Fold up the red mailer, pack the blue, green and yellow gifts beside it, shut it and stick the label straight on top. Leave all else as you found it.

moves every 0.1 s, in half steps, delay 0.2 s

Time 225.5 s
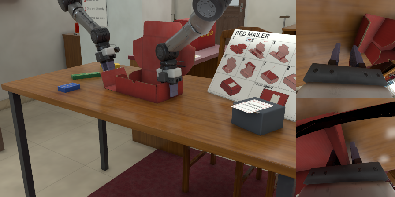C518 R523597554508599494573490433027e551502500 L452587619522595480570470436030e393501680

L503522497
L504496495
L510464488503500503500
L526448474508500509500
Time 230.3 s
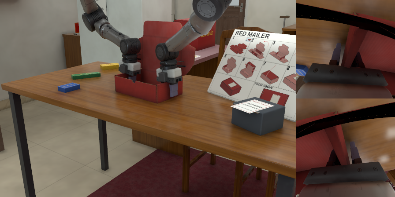C518 R523597554508599494573490433027e551502500 L477597596493600506573509433027e431525653

hold
L498524499
L498528499
hold
hold
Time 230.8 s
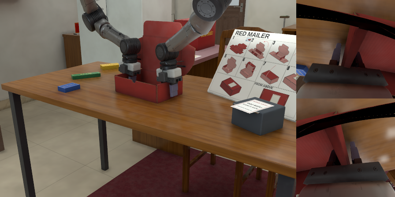C518 R523597554508599494573490433027e551502500 L477597596493600506573509433027e431525653

L498524499
L498520499
hold
hold
R496492499499500502517 L501488498500500500517
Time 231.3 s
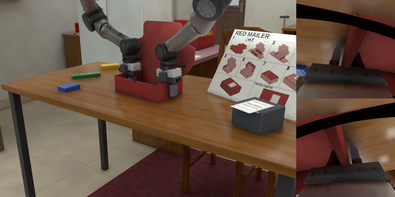C518 R523597554508599494573490433027e551502500 L477597596493600506573509433027e431525653

R496462499503500505500e516476488 L501452498497500497500
R498430499505500506500e525458478 L501416496495500494500
R502410501507500506500e526450470 L501400502494500492540
R506408495507500506500e524448461 L484406512493502494540
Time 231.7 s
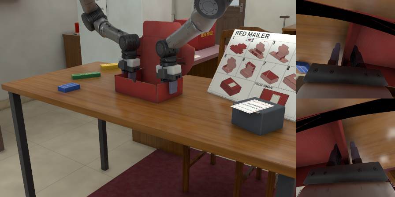C518 R522593554506600495574492433027e553500499 L477592595494600505574507433031e430525655

R511416483507500506500e520444452 L458424523495504494533
R529444458503500505500 L432460538497508497500
R546472434 L418490551498510499500e431460559
R552492423 L420506566500512500500e428450562
